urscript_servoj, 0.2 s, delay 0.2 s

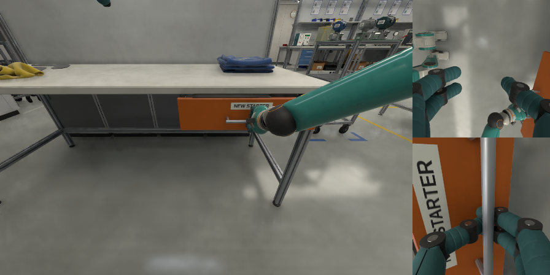R joints 87 46 -97 80 -10 -52 -62, 711 -174 685, 91 1 -42, -42 -3 -91, 0, tips 0 1 139, 12 2 143, -12 2 143. L joints 115 67 -58 122 -73 100 84, 408 133 990, 5 -1 -100, 100 0 5, 50, tips 0 34 146, 12 -33 147, -12 -33 147. Torso joints 387. Base. Head 0 32. Camera 186 0 932, 85 0 -53, 0 -100 0
servoj([1.5205, 0.7997, -1.6930, 1.3950, -0.1749, -0.9105, -1.0824]) # right
rq_move(255) # right
set_thumb([0.000, 0.001, 0.139]) # right
set_index([0.012, 0.002, 0.143]) # right
set_middle([-0.012, 0.002, 0.143]) # right
servoj([2.0042, 1.1705, -1.0125, 2.1297, -1.2728, 1.7490, 1.4653]) # left
rq_move(155) # left
set_thumb([0.000, 0.034, 0.146]) # left
set_index([0.012, -0.033, 0.147]) # left
set_middle([-0.012, -0.033, 0.147]) # left
set_torso([0.387])
set_base([0.000, 0.000, 0.0000])
set_head([-0.0012, 0.5602])

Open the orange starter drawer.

servoj([1.5186, 0.8054, -1.6930, 1.4096, -0.1756, -0.9186, -1.0833]) # right
set_thumb([0.000, 0.013, 0.131]) # right
set_index([0.012, -0.010, 0.137]) # right
set_middle([-0.012, -0.010, 0.137]) # right
set_index([0.012, -0.032, 0.147]) # left
set_base([0.000, 0.000, 0.0001])
